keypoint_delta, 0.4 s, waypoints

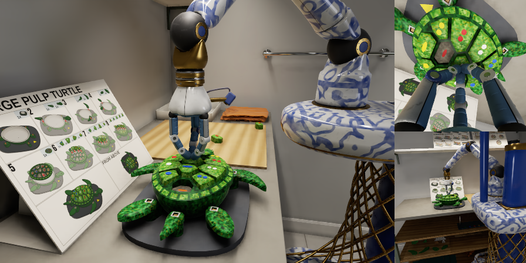R -15 218 554, 0 100 0, -24 0 -97, 0, tips 0 -6 148, 8 5 148, -7 4 148. Base. Camera 1149, 0 29 96, 100 1 0

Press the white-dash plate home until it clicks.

R500507500510499540492500465t500529479i467482470m534480468 B500500500
